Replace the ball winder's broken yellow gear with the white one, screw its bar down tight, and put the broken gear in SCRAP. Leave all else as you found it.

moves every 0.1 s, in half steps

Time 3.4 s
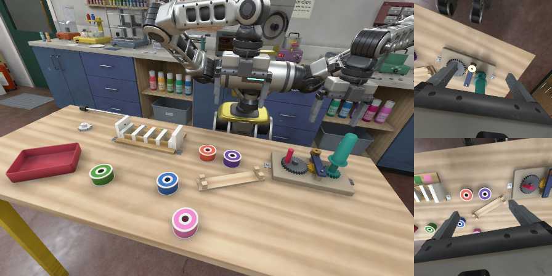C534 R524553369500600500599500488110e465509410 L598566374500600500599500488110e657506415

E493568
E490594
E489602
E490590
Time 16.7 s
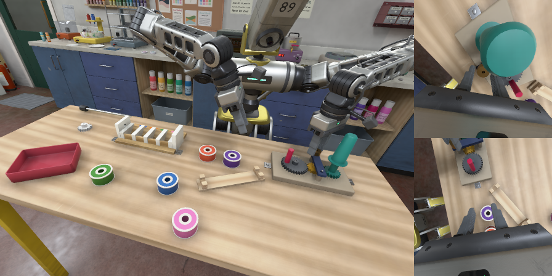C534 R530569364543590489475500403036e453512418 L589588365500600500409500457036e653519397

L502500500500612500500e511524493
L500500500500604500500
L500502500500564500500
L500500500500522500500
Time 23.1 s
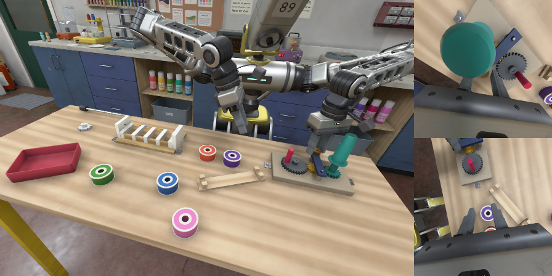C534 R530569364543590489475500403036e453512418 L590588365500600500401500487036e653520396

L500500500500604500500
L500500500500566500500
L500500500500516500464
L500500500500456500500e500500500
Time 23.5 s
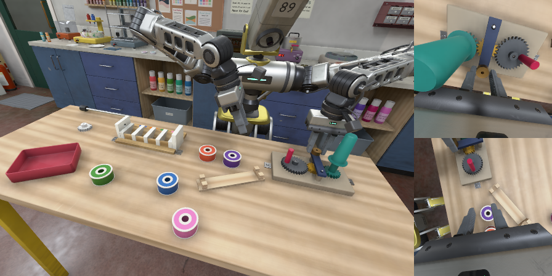C534 R530569364543590489475500403036e453512418 L590588365501600500402501520026e654522395

L498500500500412500500
L496500499500392502500
L496500499500388502500
L496500499500388502500
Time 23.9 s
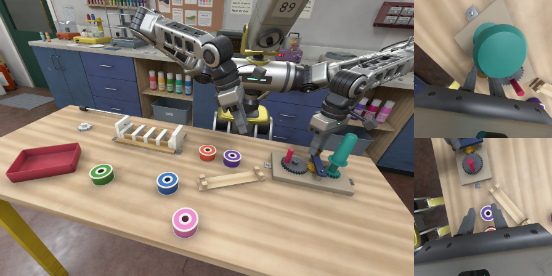C534 R530569364543590489475500403036e453512418 L589588365500600500417500444026e653519396

L498500500500388500500e493482505
L498500500500388500500
L498500500500396500500
L498500500498436500500
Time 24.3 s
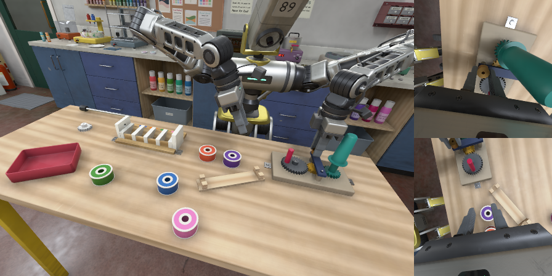C534 R530569364543590489475500403036e453512418 L589588364500600500479500402026e650515398

L500500502498484500510
L500500502500542500509
L500500502500590500500
L500500500500610500500
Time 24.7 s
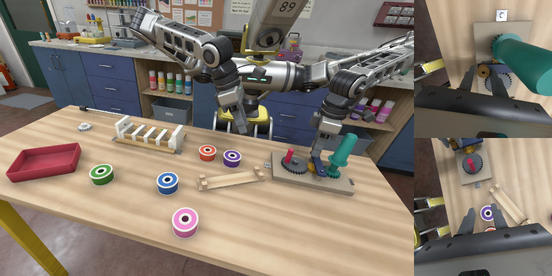C534 R530569364543590489475500403036e453512418 L589588365500600500443501418035e651516397

L502500500500612500500
L502500500500610502500e515528494
L502500500500610502500
L502500500500612500500
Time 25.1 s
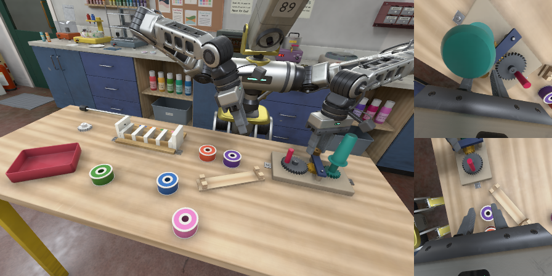C534 R530569364543590489475500403036e453512418 L590588365500600500401500487035e654521396

L502500500498604500500
L500500500500564500500
L500500500500522500500
hold
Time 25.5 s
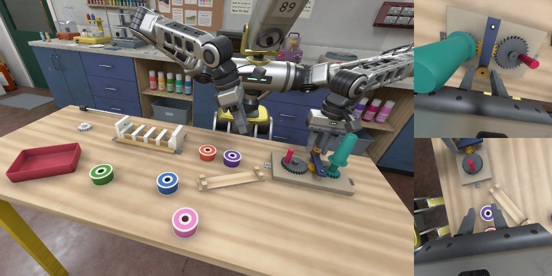C534 R530569364543590489475500403036e453512418 L590588365500600500404500527035e654522395

L500500500500500500500
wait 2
L500500500500454500465e498498500
L500500500500406500500
L498500500500390500500
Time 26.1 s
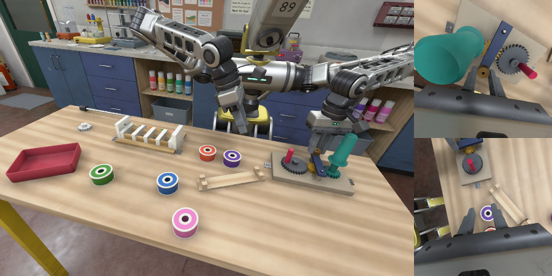C534 R530569364543590489475500403036e453512418 L590588365500600500400500493026e654521396

L496500501500390500500
L498500500500388500500e491484505
L498500500500388500500
L498500500500390500500
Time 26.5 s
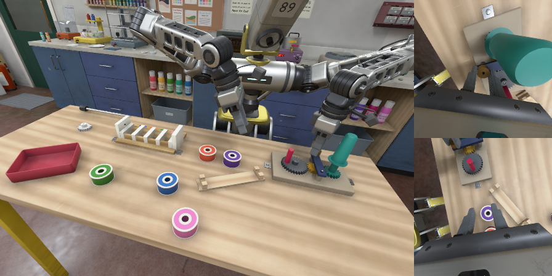C534 R530569364543590489475500403036e453512418 L589588365500600500438500421026e652517397

L498500500500396500500
L498500502500434500500
L500500502500484500510
L500500502500544500500
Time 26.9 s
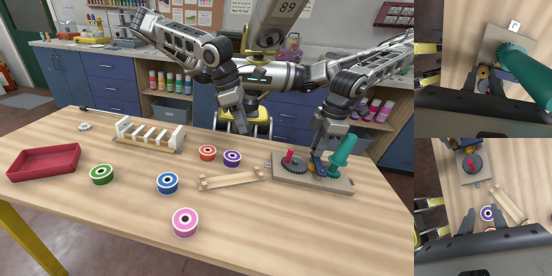C534 R530569364543590489475500403036e453512418 L589588364500600500482500402028e650514398

L499500504500590500500
L500502502500608500500
L502502500500610500500e513526492
L502500500500612500500
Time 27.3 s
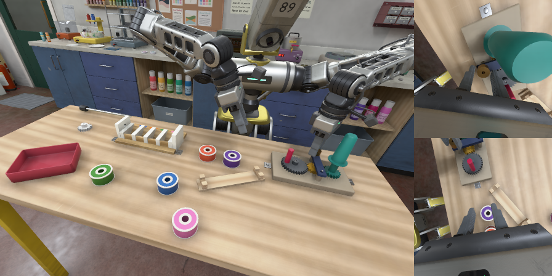C534 R530569364543590489475500403036e453512418 L589588365500600500420500439036e652518397

L502500500500612500500
L502500500500610500500
L502500500500604500500
L500500500500566500500e507516495
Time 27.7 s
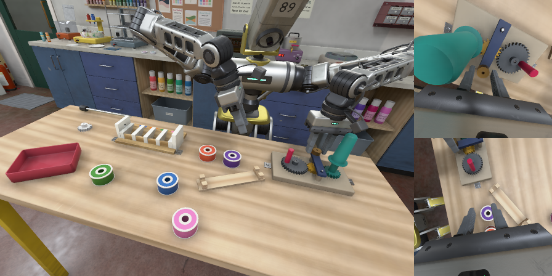C534 R530569364543590489475500403036e453512418 L590588365500600500401500517036e654522396

L500500500500516500464
L500500500500456500500
L496500499500410502500
L496500499500392502500
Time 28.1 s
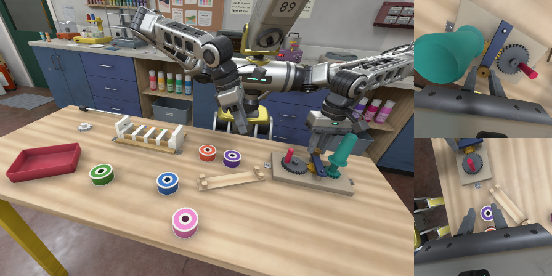C534 R530569364543590489475500403036e453512418 L590588365500600500400500493026e654521396

L496500499500388500500
L498500500500388500500e493484505
L498500500500390502500
L498500500500390500500
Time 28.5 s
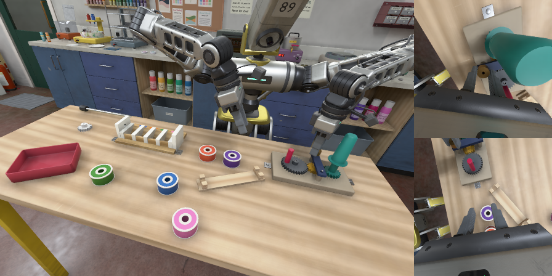C534 R530569364543590489475500403036e453512418 L589588365500600500438500422026e652517397

L500500500500396500500
L500500500500434500500
L500500502500484500510
L500500502500542500509
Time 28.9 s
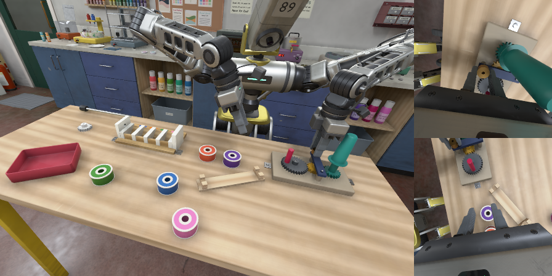C534 R530569364543590489475500403036e453512418 L589588364500600500482500402032e650514398

L502500502500588500500
L502500500498608500500
L502500502500612500500e513526492
L502500502500612500500
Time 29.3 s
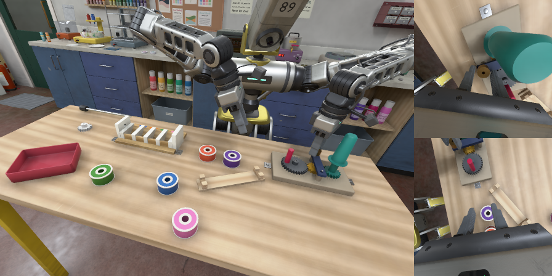C534 R530569364543590489475500403036e453512418 L589588365500600500420500440035e653519397

L500500500500612500500
L500500498500610500500
L502500498500602500500
L502500500500566500500
